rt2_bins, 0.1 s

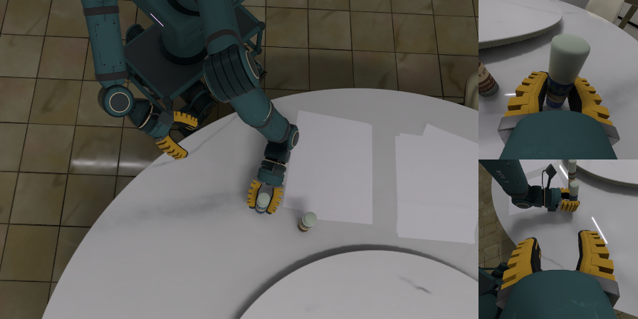R 373 448 195, -40 70 -59, 87 50 0, 56. L 322 674 51, 83 47 -31, 49 -87 0, 28. Camera 595 819 1277, -25 -22 -95, -73 68 3

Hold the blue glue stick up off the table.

0 128 128 128 128 128 128 94 128 128 132 128 128 128 248
